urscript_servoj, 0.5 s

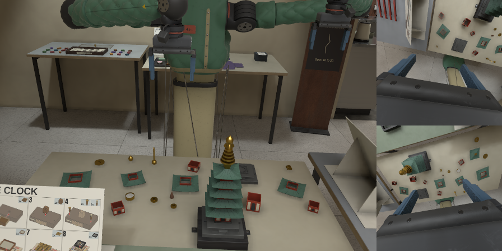R joints 95 28 -85 83 93 -98 55, 883 -77 601, 0 0 -100, 0 -100 0, 110. L joints 134 80 -118 119 104 -100 38, 592 497 649, 0 0 -100, 0 -100 0, 110. Torso joints 841. Base. Camera 1816 -13 889, -90 -1 -44, -2 100 3
servoj([1.6653, 0.4960, -1.4766, 1.4568, 1.6318, -1.7131, 0.9685]) # right
rq_move(0) # right
servoj([2.3466, 1.3948, -2.0637, 2.0763, 1.8093, -1.7439, 0.6702]) # left
rq_move(0) # left
set_torso([0.841])
set_base([0.000, 0.000, 0.0000])

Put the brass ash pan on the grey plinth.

servoj([1.5617, 0.6049, -1.5272, 1.5973, 1.5547, -1.6060, 0.9067]) # right
rq_move(93) # right
servoj([2.3504, 1.3932, -2.0610, 2.0748, 1.8132, -1.7487, 0.6709]) # left
set_torso([0.838])
set_base([0.000, 0.000, 0.0003])
